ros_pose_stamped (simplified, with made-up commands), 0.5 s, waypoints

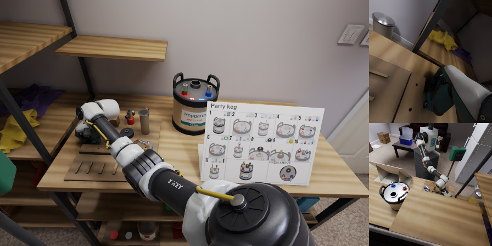R 685 -313 5, 3 1 -100, 92 38 3, 12, tips 17 28 106, 17 66 108, 6 44 69, -10 40 62, -21 40 56. Base. Head -56 38. Camera 83 -75 609, 38 -65 -65, -83 -56 7
pose: {position: {x: 0.6849, y: -0.3135, z: 0.0047}, orientation: {x: 0.557, y: 0.831, z: 0.014, w: 0.009}}
gripper: {position: 0.0122}
thumb: {thumb_x: 0.0170, thumb_y: 0.0278, thumb_z: 0.1059}
index: {index_x: 0.0174, index_y: 0.0658, index_z: 0.1078}
middle: {middle_x: 0.0064, middle_y: 0.0441, middle_z: 0.0695}
ring: {ring_x: -0.0096, ring_y: 0.0403, ring_z: 0.0615}
little: {little_x: -0.0213, little_y: 0.0396, little_z: 0.0560}
base: {forward: 0.0000, left: 0.0000, turn_left: 0.000}
head: {pan: -0.979, tilt: 0.663}

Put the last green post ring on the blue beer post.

pose: {position: {x: 0.6778, y: -0.3232, z: 0.0295}, orientation: {x: 0.597, y: 0.802, z: 0.013, w: 0.008}}
gripper: {position: 0.0095}
thumb: {thumb_x: 0.0170, thumb_y: 0.0284, thumb_z: 0.1053}
index: {index_x: 0.0174, index_y: 0.0623, index_z: 0.1068}
middle: {middle_x: 0.0063, middle_y: 0.0441, middle_z: 0.0698}
ring: {ring_x: -0.0096, ring_y: 0.0402, ring_z: 0.0619}
little: {little_x: -0.0211, little_y: 0.0395, little_z: 0.0562}
